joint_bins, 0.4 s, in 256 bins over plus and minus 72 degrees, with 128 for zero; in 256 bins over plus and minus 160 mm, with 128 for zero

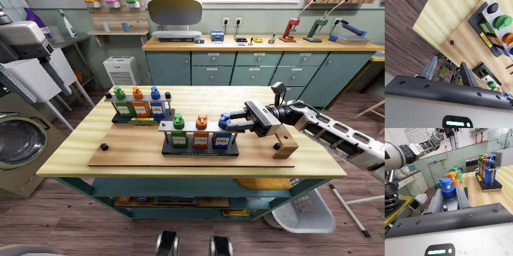R joints 50 49 -58 95 -26 67 -89, 397 -73 144, -27 96 -1, 96 27 0, 32. L joints 117 74 -86 109 108 -115 -106, 350 351 244, 0 0 -100, 56 -83 0, 56. Torso joints 381. Base. Head 5 46. Camera 120 7 396, 69 6 -72, 8 -100 0

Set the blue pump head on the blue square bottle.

128 128 128 128 128 128 128 128 128 128 128 128 128 128 128 129 128 128 128 128 128 128
